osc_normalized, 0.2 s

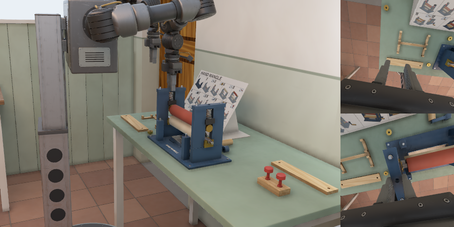R 408 -15 242, 1 0 -100, 15 -99 0, 24. L 417 332 318, 0 0 -100, 6 -100 0, 35. Base. Camera -127 -1584 582, 31 91 -27, 95 -31 3

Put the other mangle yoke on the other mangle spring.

[0.004, 0.004, -0.004, 0.000, 0.000, 0.000, 0.80, 0.000, 0.000, 0.000, 0.000, 0.000, 0.000, 0.37, 0.000, 0.000, 0.000]
